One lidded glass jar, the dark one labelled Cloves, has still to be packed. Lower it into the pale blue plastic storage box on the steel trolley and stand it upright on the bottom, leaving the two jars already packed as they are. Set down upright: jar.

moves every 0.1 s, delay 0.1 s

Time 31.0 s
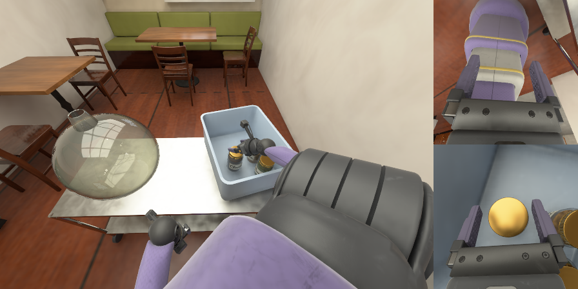C550 R521630354453566559578500562068e564575279 L467648262500600500569500572068e466595205

R503459494
R502471496
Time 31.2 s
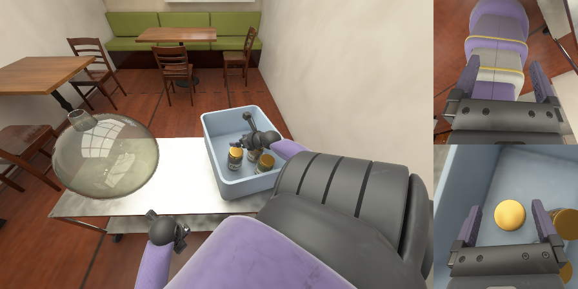C550 R522619353454566559578500562068e569572277 L467647262500600500569500572068e466595206

R501485497
hold
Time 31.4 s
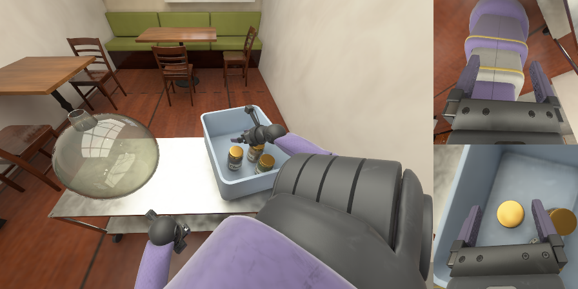C550 R522612352453566559578500562068e571570276 L467647262500600500569500572068e466595206

hold
hold
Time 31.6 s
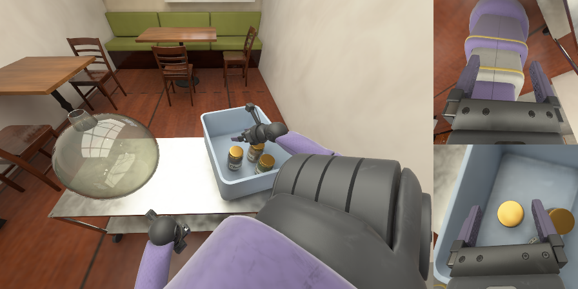C550 R522611352453566559578500562068e571570275 L467647262500600500569500572068e466595206

hold
R500498498
R500498497
hold
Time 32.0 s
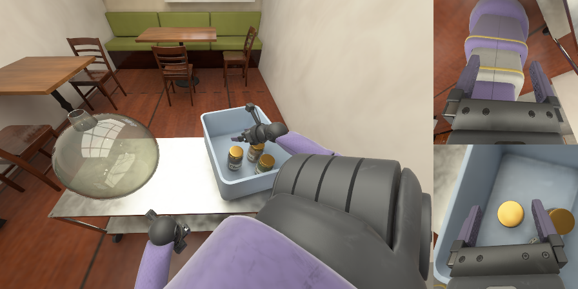C550 R522611352453566559578500562068e571570275 L467647262500600500569500572068e466595206

hold
hold
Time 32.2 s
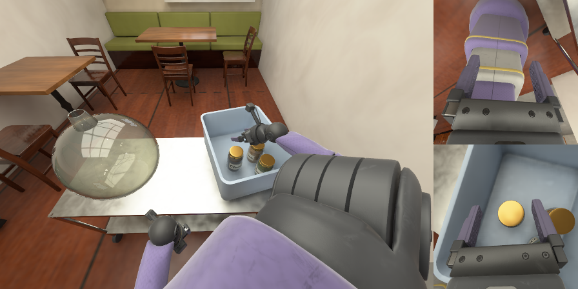C550 R522611352453566559578500562068e571570275 L467647262500600500569500572068e466595206

hold
R500498499
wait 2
R500499498
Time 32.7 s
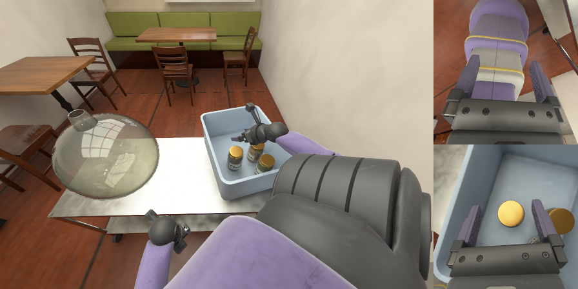C550 R522611352453566559578500562068e571570275 L467647262500600500569500572068e466595206

hold
hold
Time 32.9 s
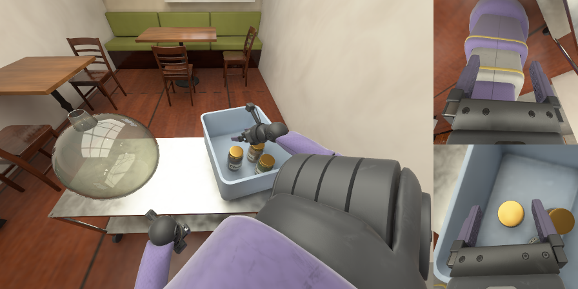C550 R522611352453566559578500562068e571570275 L467647262500600500569500572068e466595206

hold
hold
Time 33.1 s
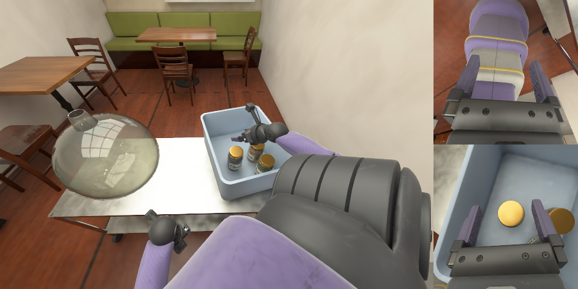C550 R522611352453566559578500562068e571570275 L467647262500600500569500572068e466595206

hold
hold
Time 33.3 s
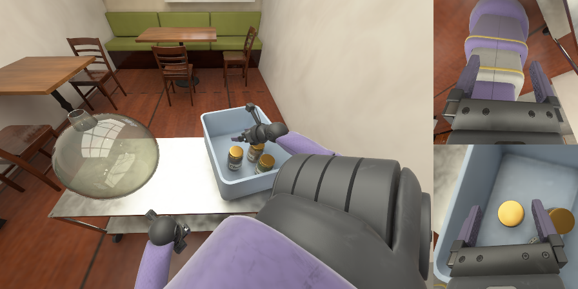C550 R522611352453566559578500562068e571570275 L467647262500600500569500572068e466595206

done
